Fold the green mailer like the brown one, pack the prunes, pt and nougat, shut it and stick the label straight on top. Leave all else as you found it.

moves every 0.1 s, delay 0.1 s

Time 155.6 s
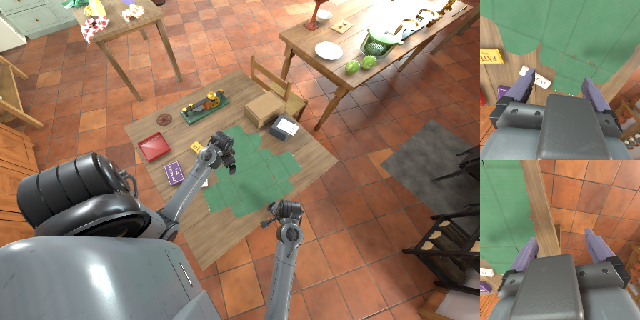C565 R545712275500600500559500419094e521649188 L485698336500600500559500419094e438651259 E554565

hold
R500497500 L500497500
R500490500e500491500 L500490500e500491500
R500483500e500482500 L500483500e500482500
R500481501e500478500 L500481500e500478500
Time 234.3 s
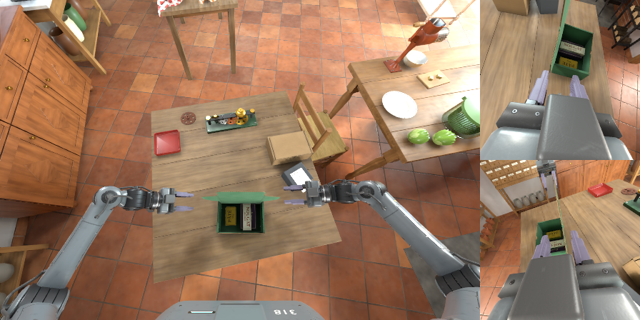C568 R544679283406534501501500600043e630617218 L451693280580560503506497400045e382628209 E500569

R491500499 L507504504
hold
L500500500
hold
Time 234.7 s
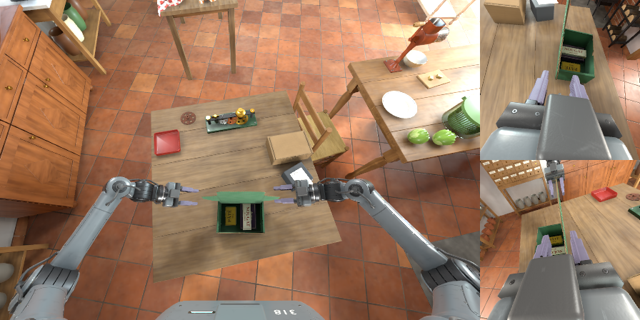C568 R537679283406534500500500600040e627621220 L455696283582557499499500400045e384629217 E500569

hold
hold
R483500500
R467500500
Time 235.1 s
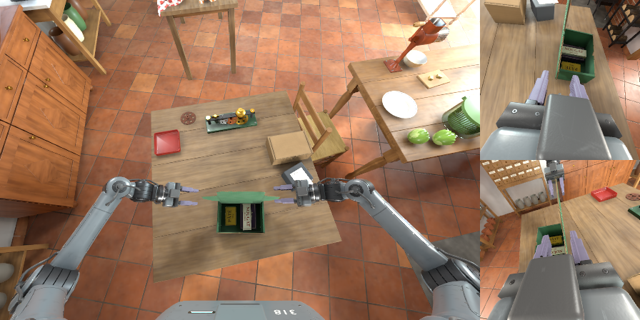C568 R534679283406534500500500600040e626622220 L455696283582557500500500400045e384629217 E500569

R463499500
R472499500500501500460
R485500500
R495500500500500500500
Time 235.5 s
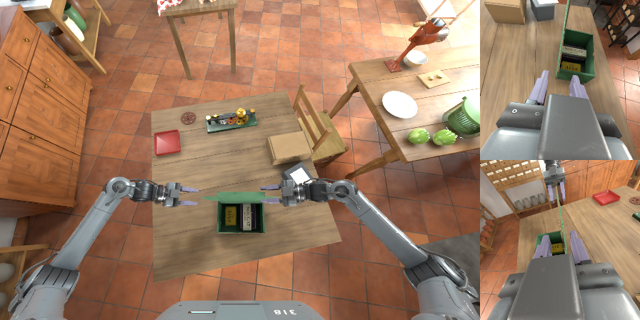C568 R522678283406534501501500600040e621627221 L454696283582558500500500400045e384629217 E500569

hold
R501500500
hold
hold
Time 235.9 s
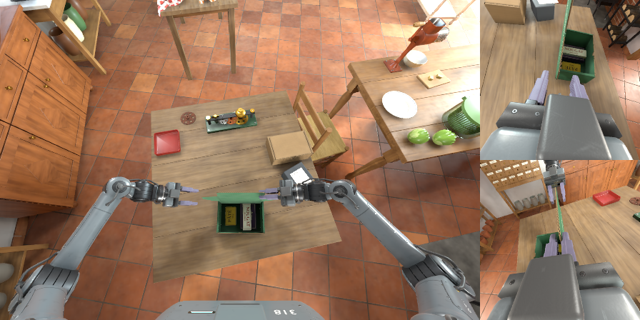C568 R522678283406534500500500600003e621627221 L455696283582558500500500400045e384629217 E500569

hold
R500501500502500500500
R500501497508500500500
R500501494516500500500
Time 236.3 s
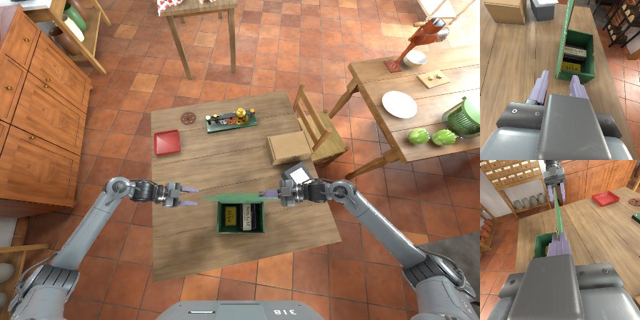C568 R522678283406534502500495600002e622627220 L454696283582558500500500400045e384629216 E500569

R500503490525500500500
R500504488534500500500
R500507487541500500500
R500510487545500500500
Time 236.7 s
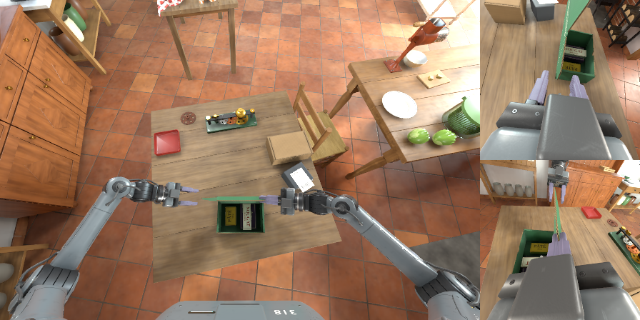C568 R522679278406531515500457590002e625625212 L454696283582558500500500400045e384629217 E500569

R500513488547500500500
R500514490547500500500
R499515493545500500500
R499515497543500500500
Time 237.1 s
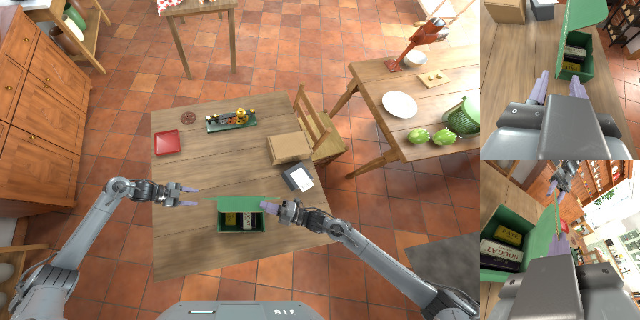C569 R522684273406514531501409542002e625625202 L454696283582558500500500400045e384629217 E500569

R499514499539500500500
R499512500534501499500
R499509501526501499500 L500500500
R499506502517500500500
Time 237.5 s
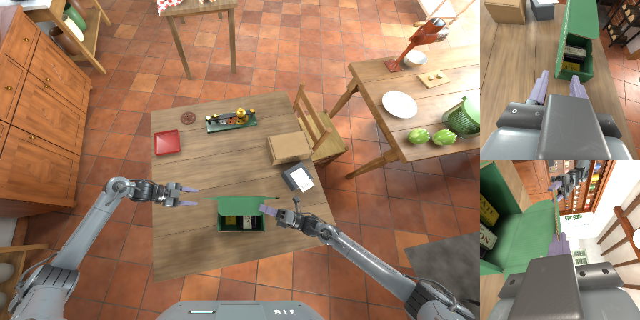C568 R522691272406495534500401485002e618631205 L454696283582558500500500400045e384629217 E500569

R499499502499500500500
R499492500480500500514
R500488500468501500500
R500486502463501500532
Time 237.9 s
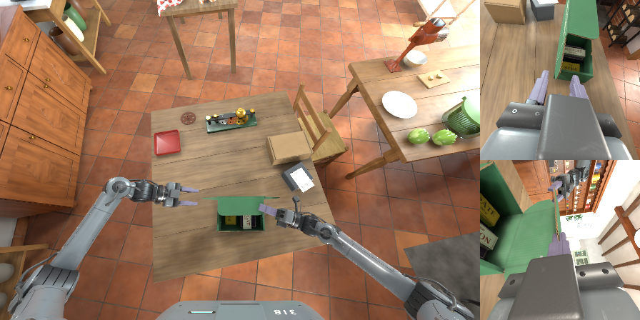C568 R522689272406500534500400500002e619630205 L454696283582558500500500400045e384629216 E500569

R501486504461500500500
R504487505463500501537
R515491504473501500500
R525495503483500500512
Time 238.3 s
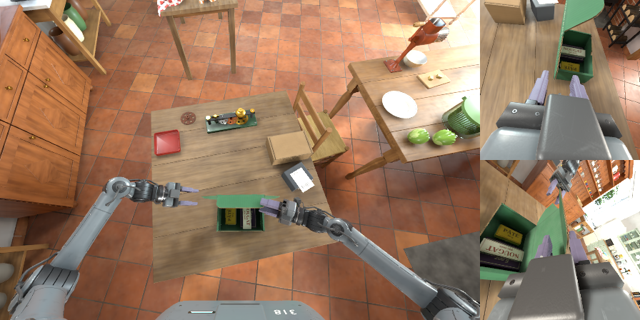C568 R525683274406519529500417556045e626623203 L454696283582558500500500400045e384629216 E500569

R532496502486500501500
R534496504484500500500
R532503505479501496500
R529509506474503492500
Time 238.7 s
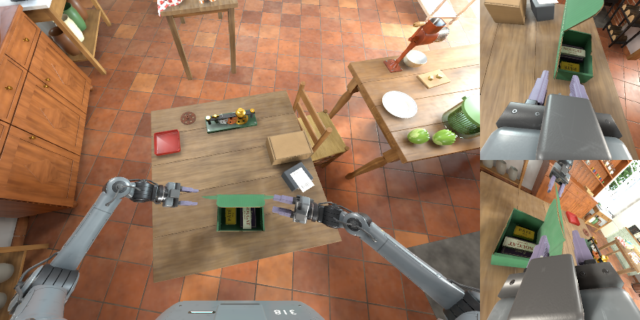C568 R539682276407528523499435576048e633615205 L455696283582557500500500400045e384629216 E500569

R528512505471504491500
R528512505470504491496
R527512506470504490500
R523513507471504490500
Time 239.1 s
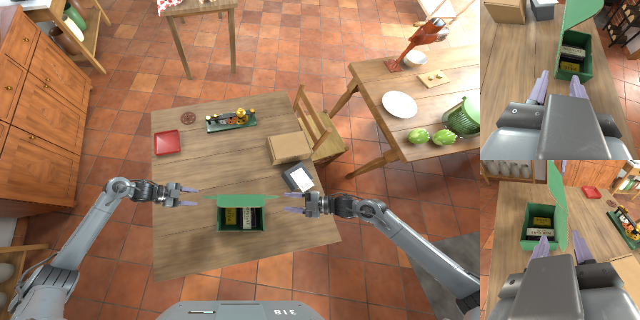C568 R551688278414549511498475597048e635611211 L455696283582558500500500400045e384629216 E500569

R509519511477503493500
R493523514485502496500
R489516509493500498500
hold
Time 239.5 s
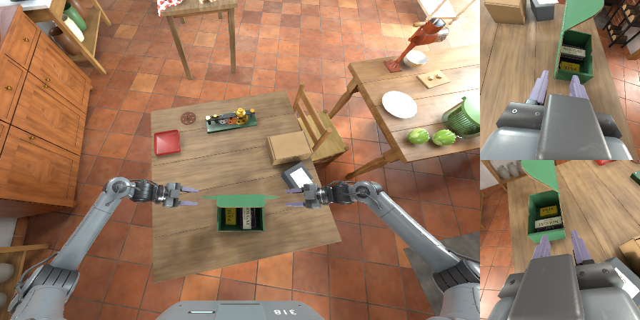C568 R552695283417556501501499600044e631617219 L454696283582558500500500400045e384629216 E500569

R501501500500500499500
hold
hold
R500500500500500500500
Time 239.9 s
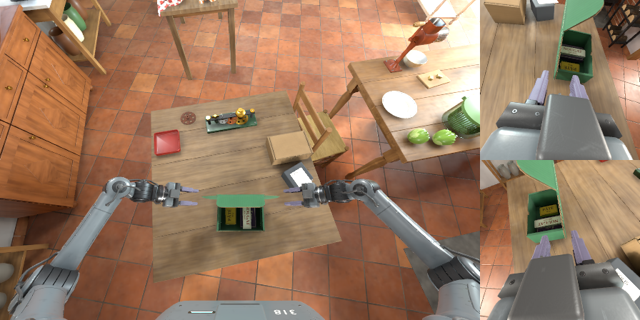C568 R552696283418557501501500600044e629618221 L454696283582558500500500400045e384629216 E500569

hold
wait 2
R487508503502500500500 L512509501502500500500
R474517504504499500500 L523517502504499500500
R473517502503499500500 L524518502504499500500
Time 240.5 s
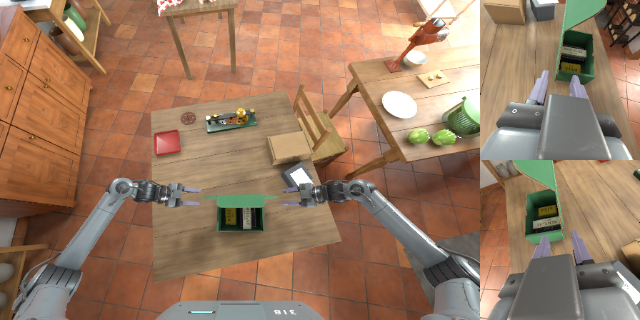C568 R546699284418557502500497600044e626622222 L460699284582557502500503400045e387631216 E500569

R480513501501500500460 L519514501502500500460
R490508501500500500460 L511508501500500500460
R497503500500500500460 L504502501500500500460
R500500500
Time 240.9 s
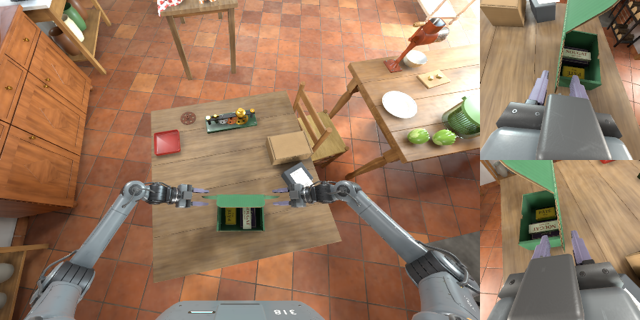C568 R541703284418557502500496600039e623625223 L465703284582557503500504400032e390634217 E500569

R500500500500500500461 L499500499500500500468
hold
L500500500
hold
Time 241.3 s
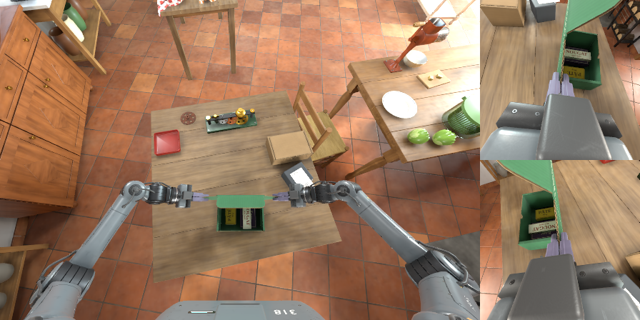C568 R541703284418557502500496600007e623625223 L465703284582557503500504400006e390634217 E500569

hold
Le494495503
Le488490506
Le486487508
Le487487508
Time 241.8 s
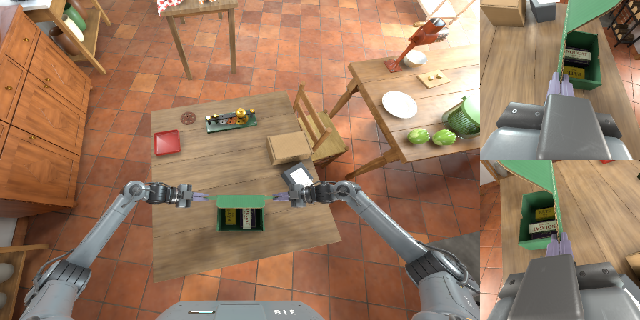C568 R541703284418557502500496600006e623625223 L465703284582557503500504400006e386630219 E500569

R500500499500503500500 L500500498500497500500e489490502
R500500496500509500500 L500500496499491500500e491495485
R499500492499517500500 L501501492499483500500
R497501488498526501500 L503501488499474499500
